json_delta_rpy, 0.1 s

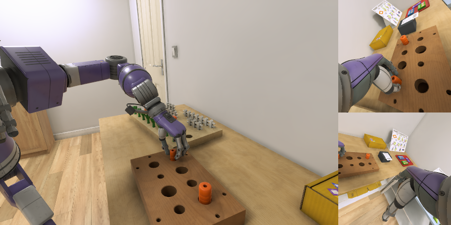R 355 16 282, 0 0 -100, 100 0 0, 96, tips 15 -12 123, 21 106 124, 4 106 125, -13 107 122. L 490 375 69, 0 2 -100, -100 -2 0, 25, tips 15 -27 124, 24 -67 125, 6 -67 125, -10 -41 64. Base. Camera 781 -59 391, -53 78 -32, 84 55 -5

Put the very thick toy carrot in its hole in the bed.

{"left": {"position": {"x": -0.5, "y": 1.4, "z": 12.0}, "grip": 0.31, "thumb": {"thumb_x": -0.1, "thumb_y": 3.8, "thumb_z": 0.0}, "index": {"index_x": 0.0, "index_y": -4.5, "index_z": 0.0}, "middle": {"middle_x": 0.0, "middle_y": -3.9, "middle_z": 0.0}}}
